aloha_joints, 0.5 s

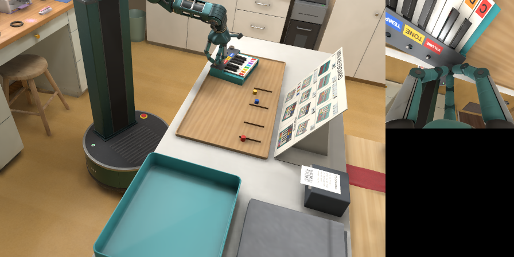R joints -21 16 71 39 -85 91, 420 203 861, 0 -1 -100, 28 -96 1, 12, tips 0 -12 149, 13 8 150, -13 7 150. Torso joints 827. Base. Camera 1170 -878 1575, -47 60 -65, 75 66 7
[-0.364, 0.276, 1.236, 0.689, -1.477, 1.596, 0.08, 0.000, -0.012, 0.149, 0.013, 0.008, 0.150, -0.013, 0.007, 0.150, 0.827, 0.000, 0.000, 0.000]

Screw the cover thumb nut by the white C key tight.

[-0.405, 0.148, 1.401, 0.561, -1.101, 2.161, 0.00, 0.000, 0.001, 0.140, -0.010, -0.005, 0.134, 0.009, -0.005, 0.134, 0.827, 0.000, 0.000, -0.001]
